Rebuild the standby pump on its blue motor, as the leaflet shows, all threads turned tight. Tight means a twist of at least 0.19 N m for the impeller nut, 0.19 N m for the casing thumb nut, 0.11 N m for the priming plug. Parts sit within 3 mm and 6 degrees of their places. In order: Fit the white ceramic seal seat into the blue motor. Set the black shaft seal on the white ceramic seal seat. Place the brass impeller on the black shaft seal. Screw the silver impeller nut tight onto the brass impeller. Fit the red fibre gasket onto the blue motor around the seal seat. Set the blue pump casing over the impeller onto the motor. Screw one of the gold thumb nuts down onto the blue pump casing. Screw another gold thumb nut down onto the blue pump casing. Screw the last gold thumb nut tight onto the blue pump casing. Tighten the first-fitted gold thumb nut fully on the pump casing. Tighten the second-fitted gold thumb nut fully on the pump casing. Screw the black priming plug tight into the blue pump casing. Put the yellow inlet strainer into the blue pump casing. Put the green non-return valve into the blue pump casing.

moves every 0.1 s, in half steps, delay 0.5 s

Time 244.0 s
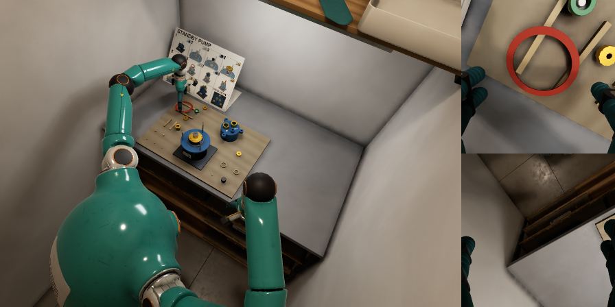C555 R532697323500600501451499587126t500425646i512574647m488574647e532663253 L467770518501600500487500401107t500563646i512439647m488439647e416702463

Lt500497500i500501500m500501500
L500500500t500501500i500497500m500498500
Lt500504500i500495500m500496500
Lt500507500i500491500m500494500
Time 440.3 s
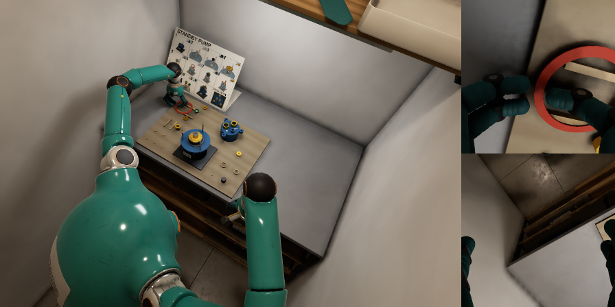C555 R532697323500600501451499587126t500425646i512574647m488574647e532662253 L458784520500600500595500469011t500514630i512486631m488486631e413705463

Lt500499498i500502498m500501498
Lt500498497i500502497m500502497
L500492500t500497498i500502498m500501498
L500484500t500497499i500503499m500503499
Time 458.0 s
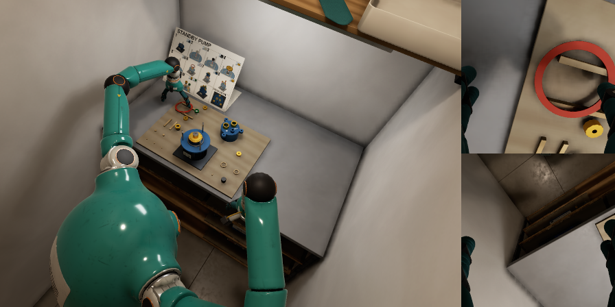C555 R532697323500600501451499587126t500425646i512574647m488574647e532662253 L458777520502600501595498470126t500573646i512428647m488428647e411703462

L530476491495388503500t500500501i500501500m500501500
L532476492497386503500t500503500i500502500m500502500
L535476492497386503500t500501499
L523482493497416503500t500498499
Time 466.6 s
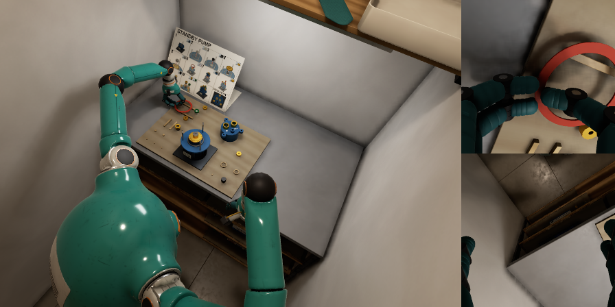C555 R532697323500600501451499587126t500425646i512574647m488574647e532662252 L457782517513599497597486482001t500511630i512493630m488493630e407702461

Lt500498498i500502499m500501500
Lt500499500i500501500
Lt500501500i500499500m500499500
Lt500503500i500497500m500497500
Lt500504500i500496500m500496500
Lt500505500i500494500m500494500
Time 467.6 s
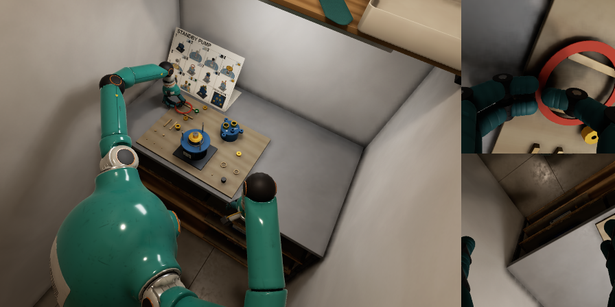C555 R532697323500600501451499587126t500425646i512574647m488574647e532662252 L457782517513599497597486482004t500513630i512491630m488491630e407702461

Lt500497499
Lt500497500
L500498500t500498500
L500490500
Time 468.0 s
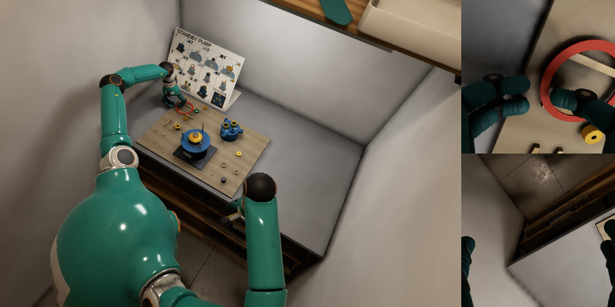C555 R532697323500600501451499587126t500425646i512574647m488574647e532662253 L457782517513599497597486482023t500523630i512483631m488482631e407702461

L500480500
L500472500
L500472500
L500482500
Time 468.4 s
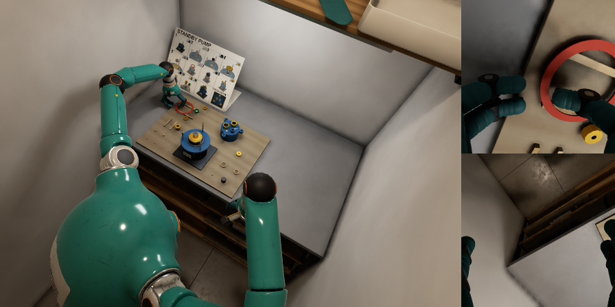C555 R532697323500600501451499587126t500425646i512574647m488574647e532662253 L457782517513599497597486482023t500521629i512481631m488481631e407702461

hold
hold
hold
Lt500503503i500497503m500497503
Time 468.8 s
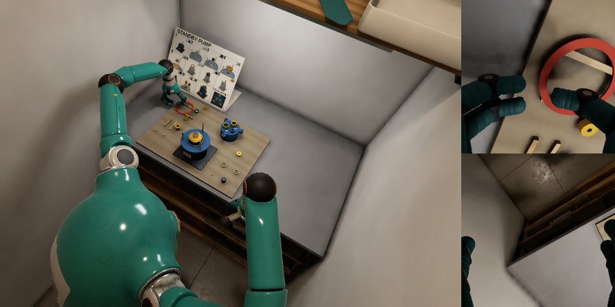C555 R532697323500600501451499587126t500425646i512574647m488574647e532662252 L457778517513599497597486482022t500520629i512481631m488481631e406701461

Lt500514512i500485512m500485512
Lt500535518i500465517m500464517
Lt500548513i500455513m500454513
Lt500539504i500461504m500460504
Lt500523498i500477499
Lt500509498i500489498m500490498
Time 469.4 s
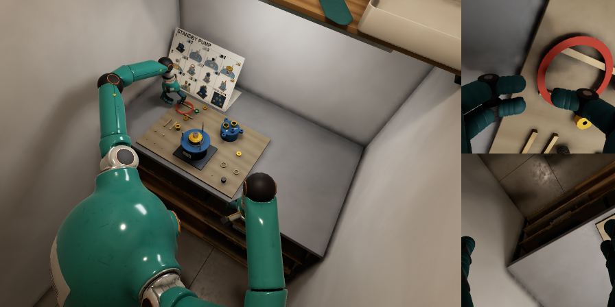C555 R532697323500600501451499587126t500425646i512574647m488574647e532662253 L457776517513599497597486482023t500521630i512481631m488481631e406701460

Li500496499
Lt500500499i500500499m500500499
L508494499497472503500t500488500i500509500m500509500
L522484498492428509500t500488500i500512500m500512500
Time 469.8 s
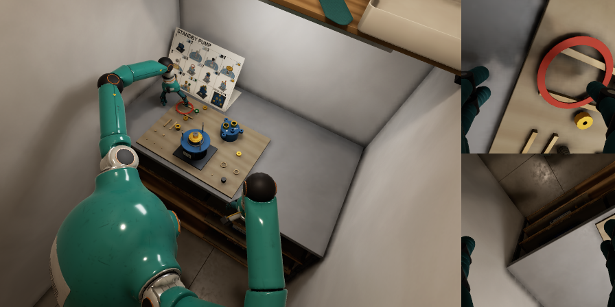C555 R532697323500600501451499587126t500425646i512574647m488574647e532662252 L457776517513599497597486482120t500569647i512433648m488432648e406701460

L534478496492400514500t500489500i500511500m500511500
L537476496493392515500t500499501i500501501m500501501
L535476498495390516500t500502500i500502500m500502500e539502509
L535476498496390515500t500501500i500502500m500502500e542496505
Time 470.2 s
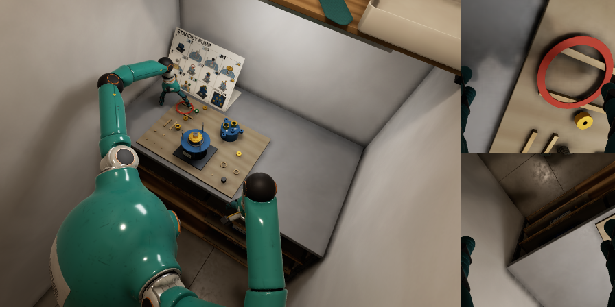C555 R532697323500600501451499587126t500425646i512574647m488574647e532662253 L457776517513599497598487484126t500574645i512427647m488427647e406701460

L527480496500418510500t500498499i500503499e529498505
L511492499501460506500t500499500i500499500m500499500
Lt500495500i500502500m500502500
Lt500498500i500501500m500501500
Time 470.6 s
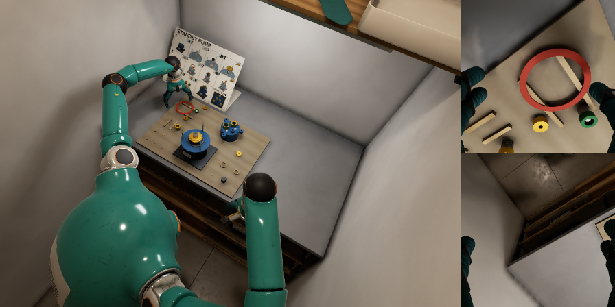C555 R532697323500600501451499587126t500425646i512574647m488574647e532662253 L464772516505600499584496553109t500563646i512437647m488437647e413702462

Lt500498500i500503500
Lt500501500i500500501m500499500
Lt500505501i500495501m500495501
Lt500509501i500490501m500494501
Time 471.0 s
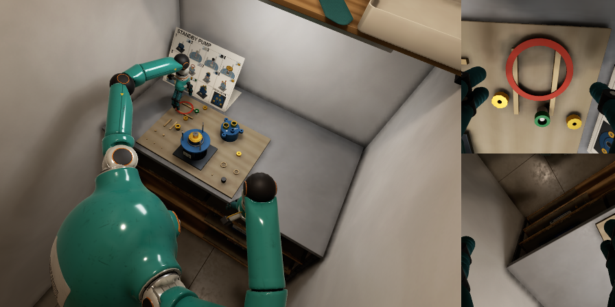C555 R532697323500600501451499587126t500425646i512574647m488574647e532662253 L468768516500600499551501586105t500562646i512440647m488440647e416701463

Lt500509500i500488499m500491500
Lt500510499i500492499m500493499
Li500494499m500492499
hold
hold
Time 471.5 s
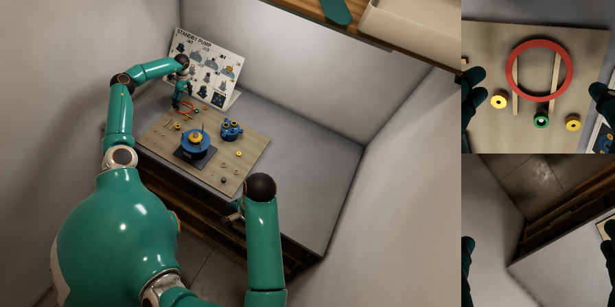C555 R532697323500600501451499587126t500425646i512574647m488574647e532662252 L468769516499600499550501586112t500565647i512436648m488436648e417701463

L500500500500504500500t500499500i500501500m500501500
L496500502500518500500t500490500i500510500m500510500
L493502502501534498500t500488500i500512500m500512500
L492502504501542498500t500489500i500511500m500511500
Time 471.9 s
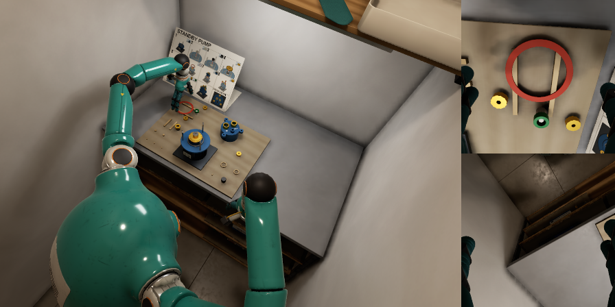C555 R532697323500600501451499587126t500425646i512574647m488574647e532662252 L468769516499600499550501586126t500575646i512426647m488427647e417701463

L491502505500544500500t500492499i500511499m500510499
L491502505500544500500t500494500i500511500m500511500
L492504504500544500500t500495500i500511500m500511500
L491504505501542498500t500494500i500512500m500512500
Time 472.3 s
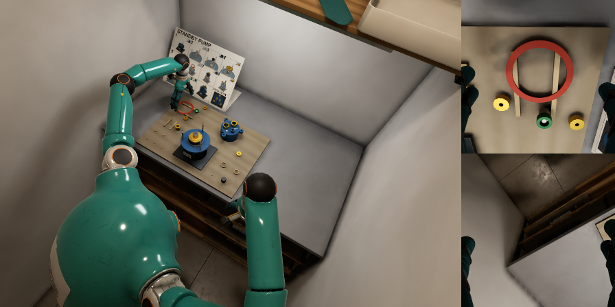C555 R532697323500600501451499587126t500425646i512574647m488574647e532662252 L468769516499600499558501582120t500569646i512432647m488432647e417702463

L491504505501542498500t500493500i500512496m500512496
L492502504500544500500t500492499i500512491m500512491
L492502504500544500500t500492500i500513485m500513485
L492504504500542500500t500491497i500511488m500511488
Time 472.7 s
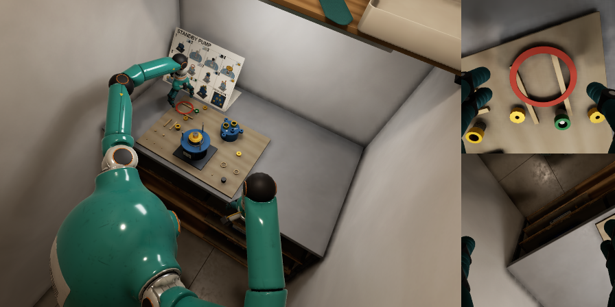C555 R532697323500600501451499587126t500425646i512574647m488574647e532662252 L466769517500600500581501558095t500559646i512446647m488446647e415702463

L491504505501542498500t500491493i500510492m500510492
L491502505501544498500t500491490i500510497m500510497
L491502505500544500500t500487486i500511499m500511499
L491502505500544500500t500489490i500505500m500505500
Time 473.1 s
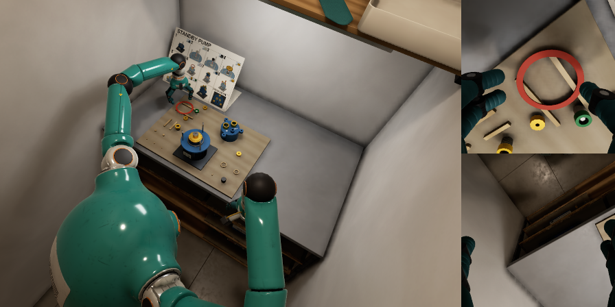C555 R532697323500600501451499587126t500425646i512574647m488574647e532662252 L464770518500600500597500526068t500549645i512464638m488464638e414702463

L492504504500542500500t500491494i500505500m500505500
L491504505500542500500t500494498i500503500m500503500
L492502504501540498500t500495500m500503500
L496502502501526498500t500492500
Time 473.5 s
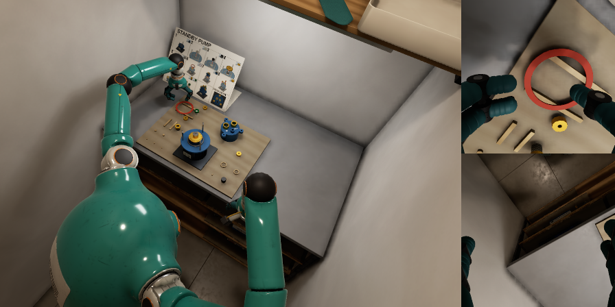C555 R532697323500600501451499587126t500425646i512574647m488574647e532662252 L462771519500600500600500494043t500536635i512476631m488476631e413702463

L497500500t500496500
Lt500496499i500502499m500502499
Lt500501500i500501500m500501500
L500504500t500499499i500502499m500502499
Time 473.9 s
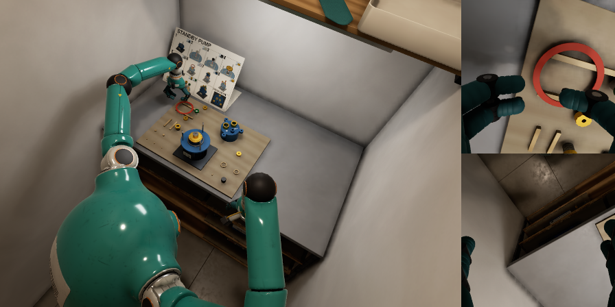C555 R532697323500600501451499587126t500425646i512574647m488574647e532662252 L460772520500600500593499463028t500526629i512481631m488481631e413703462

L500522500t500499500i500500501m500500501
L500540500t500497499i500502499m500501499
L500546500t500498501i500499501m500499501
L500540500i500499500m500499500e510504503
L501532498e509500502
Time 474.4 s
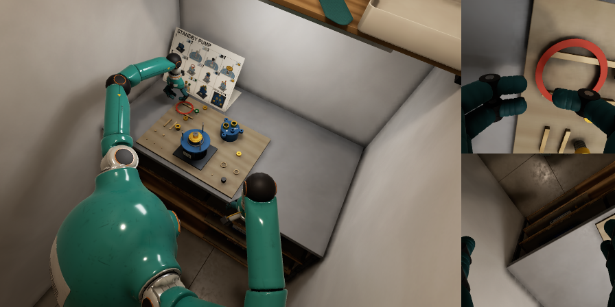C555 R532697323500600501451499587126t500425646i512574647m488574647e532662252 L460772520501600500591499460022t500522629i512483630m488483630e412703462

L501522498e503506503
L498514499
hold
hold
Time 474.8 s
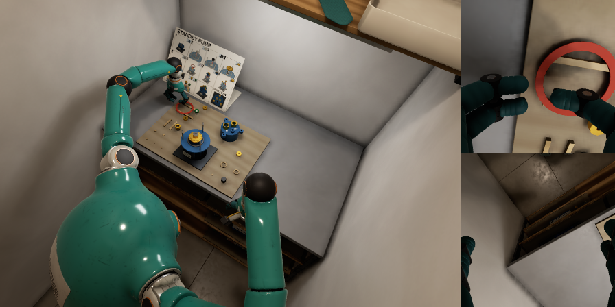C555 R532697323500600501451499587126t500425646i512574647m488574647e532662253 L459780520500600500591499460019t500520629i512483630m488483630e414705463

Lt500496500i500504500m500504500
Lt500495500i500505500m500505500
Lt500495500m500505500
Lt500496500i500505500m500505500
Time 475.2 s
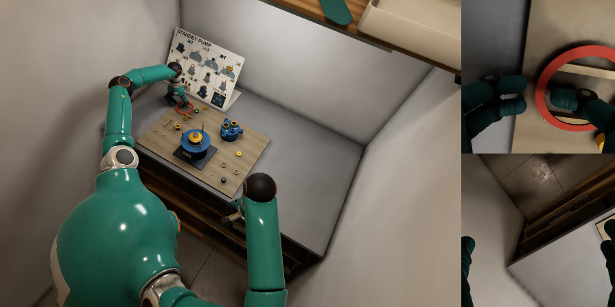C555 R532697323500600501451499587126t500425646i512574647m488574647e532662252 L459784520501600500591499459020t500519630i512482630m488482631e414705463

Lt500497500i500505500m500505500
Lt500497500i500505500m500505500
Lt500496500i500505500m500505500
Lt500496500i500505500m500505500
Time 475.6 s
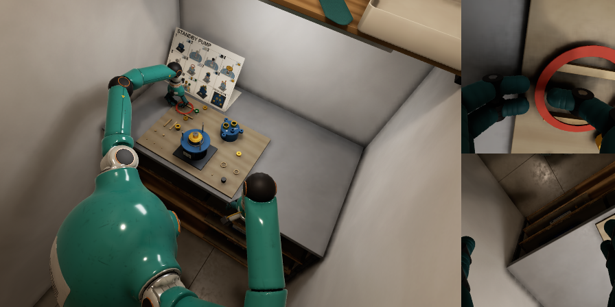C555 R532697323500600501451499587126t500425646i512574647m488574647e532662253 L459784520501600500591499460013t500516630i512485630m488485631e414705463

Lt500500499i500501500m500501500
Lt500499498i500502498m500501498
L500500500t500498497m500502497
L500492500m500502498
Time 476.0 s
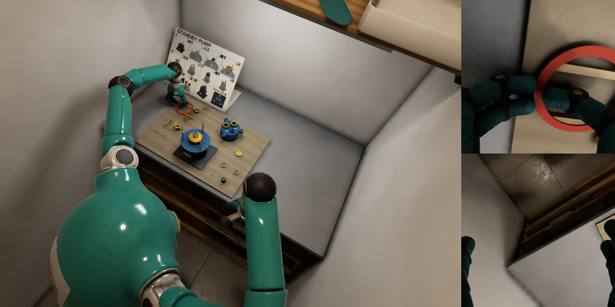C555 R532697323500600501451499587126t500425646i512574647m488574647e532662253 L459784520501600500591499460003t500512630i512491631m488491631e414705463

L500482500t500497499i500503499m500503499
L500472500
L500466500
L500476500
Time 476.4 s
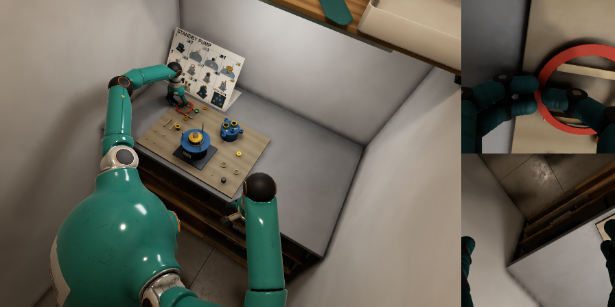C555 R532697323500600501451499587126t500425646i512574647m488574647e532662253 L459784520501600500591499460002t500511629i512492631m488492631e414705463

hold
hold
L497498503498500499500
L493496505498500496500
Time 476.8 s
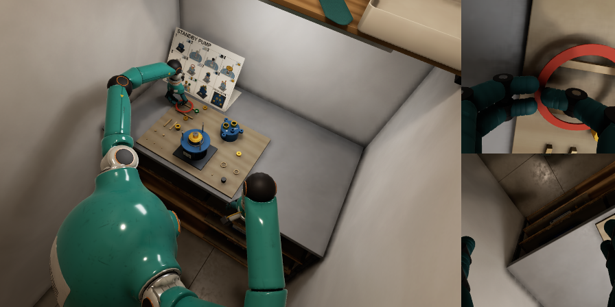C555 R532697323500600501451499587126t500425646i512574647m488574647e532662253 L459778520501600500591499460001t500511629i512493631m488492631e413704463

L495496503498500496500
L497498500
hold
hold
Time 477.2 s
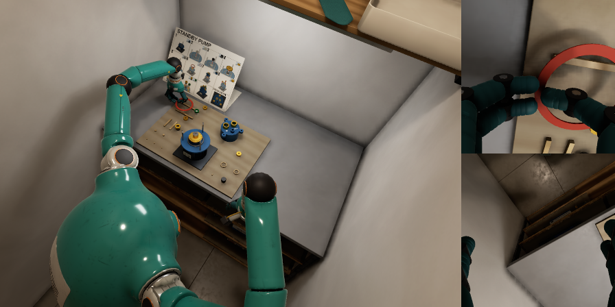C555 R532697323500600501451499587126t500425646i512574647m488574647e532662253 L459777520501600500591499460001t500511629i512493631m488492631e413704463

L500510503
L501518506
L500522503
L500520500
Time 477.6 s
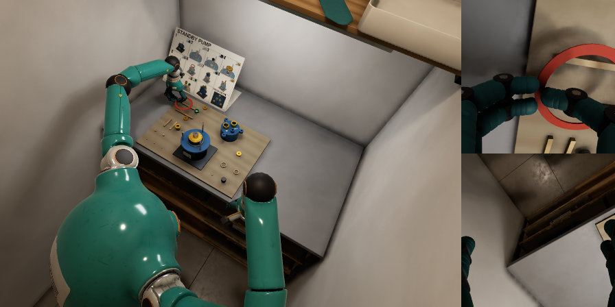C555 R532697323500600501451499587126t500425646i512574647m488574647e532662253 L459776521503600499591497460001t500511629i512493631m488492631e412703463

L500518500
L502514501
L500508500
hold
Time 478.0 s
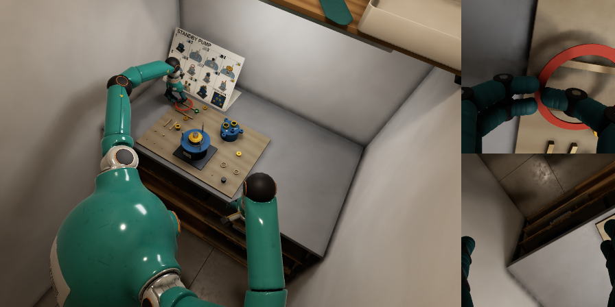C555 R532697323500600501451499587126t500425646i512574647m488574647e532662253 L458779521503600499591497460001t500511629i512493631m488492631e413705463

L500500500
hold
hold
hold
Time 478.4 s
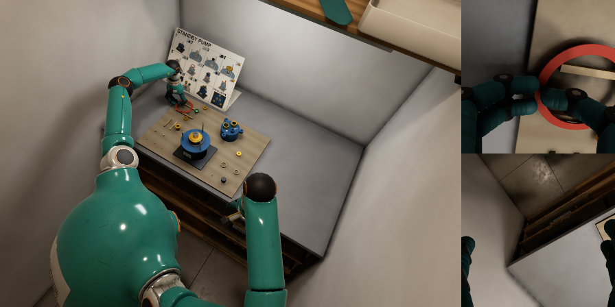C555 R532697323500600501451499587126t500425646i512574647m488574647e532662253 L459783521503600499591497460001t500511629i512493631m488492631e414706463

Lt500499499i500501499m500501499
Lt500501500i500501500m500501500
Lt500502500i500498500m500498500
Lt500503500i500497500m500497500
Lt500504500i500495500m500495500
Lt500508500i500489500m500490500
Lt500506500m500491500
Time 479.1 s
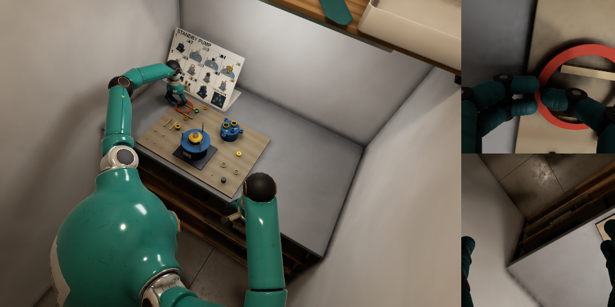C555 R532697323500600501451499587126t500425646i512574647m488574647e532662253 L459783521503600499591497460001t500511629i512493631m488492631e414706463

Li500493500
hold
hold
hold
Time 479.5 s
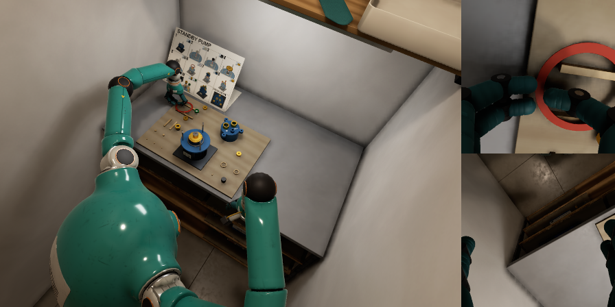C555 R532697323500600501451499587126t500425646i512574647m488574647e532662253 L459783521503600499591497460008t500515630i512489631m488489630e414706463

hold
L500494500
L500486500
L500476500
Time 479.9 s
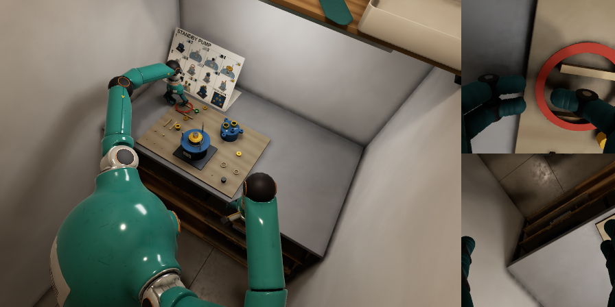C555 R532697323500600501451499587126t500425646i512574647m488574647e532662253 L459783521503600499591497460022t500520629i512481631m488481631e414706463

L500472500
L498476499
hold
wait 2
Lt500502502i500498502m500498502
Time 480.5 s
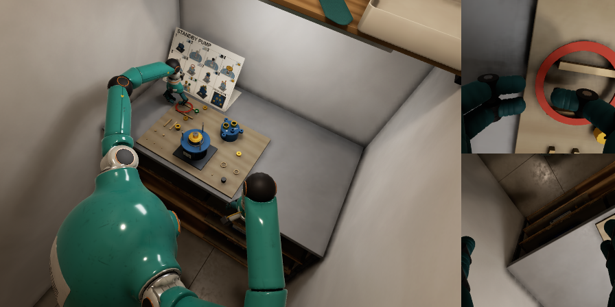C555 R532697323500600501451499587126t500425646i512574647m488574647e532662253 L459779521503600499591497460022t500520629i512481631m488481631e413704463

Lt500513511i500487511m500486511
Lt500532517i500467517m500466517
Lt500546514i500457514m500457514
Lt500541506i500462506m500463506
Lt500525499i500478500
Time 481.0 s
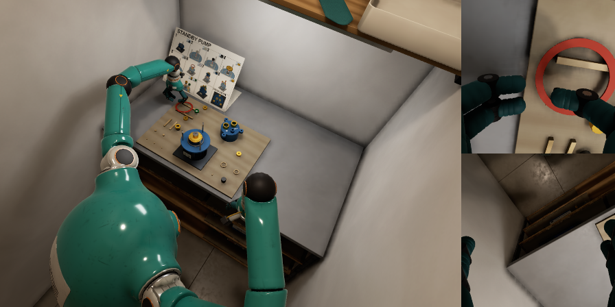C555 R532697323500600501451499587126t500425646i512574647m488574647e532662253 L458777521503600499591497460022t500520630i512481631m488481631e413704463

Lt500511498i500487498m500487498
hold
hold
L511492496503546500500t500491500i500508500m500508500
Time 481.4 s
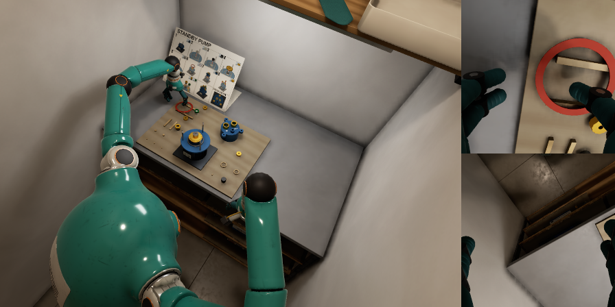C555 R532697323500600501451499587126t500425646i512574647m488574647e532662253 L458777521503600499591497460096t500558648i512445648m488444648e413704463

L521484493506592499500t500488500i500511500m500512500
L523480490504612501500i500511499
L524480489504612501500t500497500i500498500m500498500
L524482489504612501500t500498501i500501501m500501501e508490499
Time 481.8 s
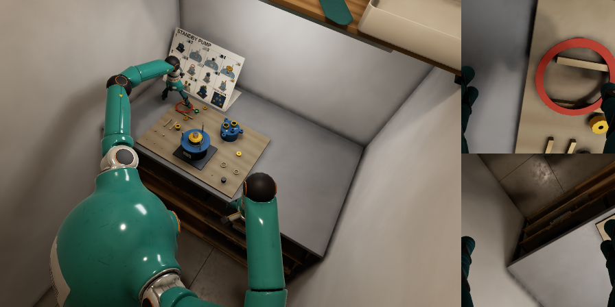C555 R532697323500600501451499587126t500425646i512574647m488574647e532662253 L458777521503600499591497460126t500575646i512427647m488427647e413704463

L523482490504612501500t500500499i500503500m500503500
L523482490503612503500t500498499i500503499m500503499
L520486491503604503500t500497499i500502499m500502499
L515490494502566501500t500499500m500499500
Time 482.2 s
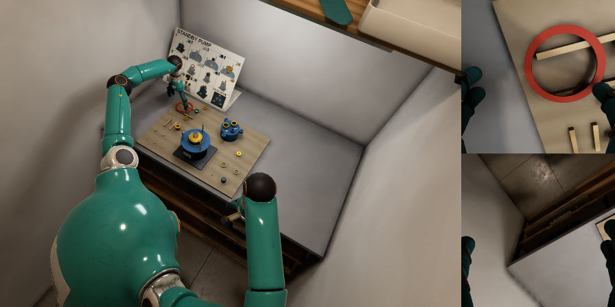C555 R532697323500600501451499587126t500425646i512574647m488574647e532662253 L462773520502600500549499413108t500564646i512438647m488438647e414704463

L504496498500524500500t500495501i500503501m500503501
Lt500501500i500501500m500501500
Lt500497500i500504500m500504500
L500500500t500501499i500500499m500500499
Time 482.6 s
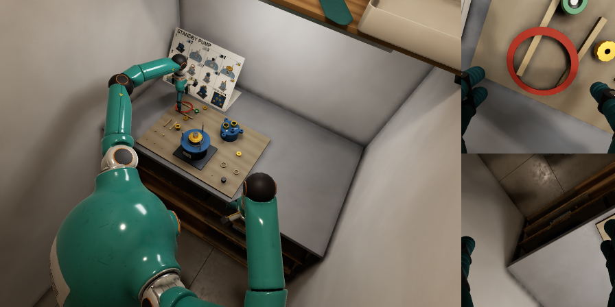C555 R532697323500600501451499587126t500425646i512574647m488574647e532662252 L468770517501600501469501405106t500563646i512439647m488439647e416702463

Lt500503500i500497500m500497500
Lt500508500i500493500m500492500
Lt500512500i500491501m500488500
Lt500511500i500489500m500493500
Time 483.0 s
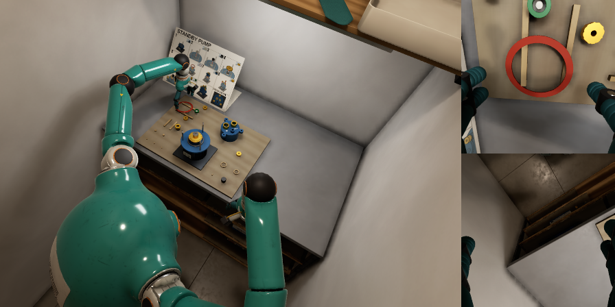C555 R532697323500600501451499587126t500425646i512574647m488574647e531662252 L469769517501600501451501413100t500560646i512442647m488442647e416703463

Li500494500m500495500
Li500494500m500496500
Lt500502500i500497500m500496500
Lt500501500
L500500500500496500500t500496500i500504500m500504500
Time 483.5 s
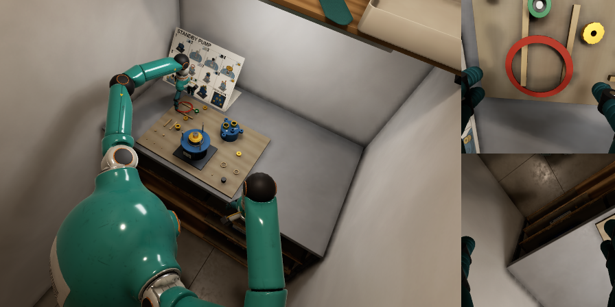C555 R532697323500600501451499587126t500425646i512574647m488574647e531662252 L469769517501600501451501413115t500567646i512435647m488434647e416703463

L496502502500476500500t500488500i500512500m500512500
L490504502499456502500
L487504503497446500500t500490499i500510499m500510499
L489504501498444499500t500493499i500510499m500510499
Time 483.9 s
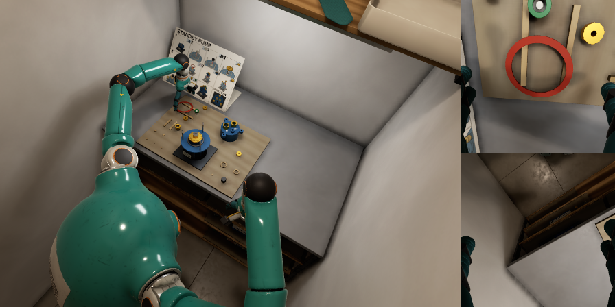C555 R532697323500600501451499587126t500425646i512574647m488574647e531662252 L469769517501600501451501413126t500575646i512426647m488426647e416703463

L489504501500444500500t500494500i500511500m500511500
L490504502500444500500t500495500i500512500m500512500
L489504504500444500500t500494500i500512499m500513498
L489504504500444500500t500493500i500512495m500512494
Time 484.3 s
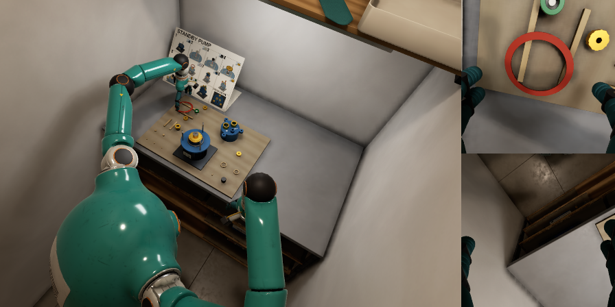C555 R532697323500600501451499587126t500425646i512574647m488574647e531662252 L467769517500600500476500403107t500563646i512438647m488439647e416703463

L489504501499444502500t500492500i500512489m500513488
L489504501497444500500t500491499i500513485m500512486
L489504501498444499500t500491496i500511489m500511490
L490504502500444500500t500491492i500510494m500510495
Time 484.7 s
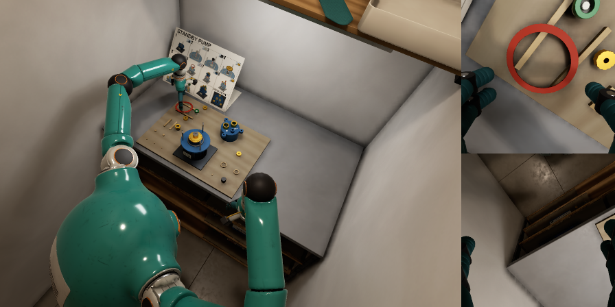C555 R532697323500600501451499587126t500425646i512574647m488574647e531662252 L465770518501600501518501402086t500556646i512452646m488453646e414702463

L487504503500444500500t500490488i500510498m500510498
L487504503500444500500t500488487i500511499m500506499
L490504502499444502500t500490491i500505500m500505500
L490504502499444502500t500492496i500505500m500505500
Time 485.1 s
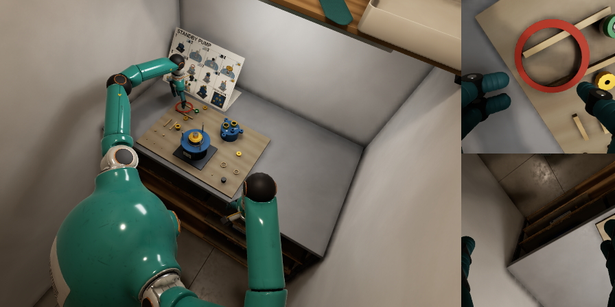C555 R532697323500600501451499587126t500425646i512574647m488574647e531662252 L462771518501600500557500418059t500545644i512469632m488469632e413702462

L490504502500444500500t500494499
L490502502500448500500t500494500i500502500
L493502502500468500500t500492500
L497502500500488500500t500494500
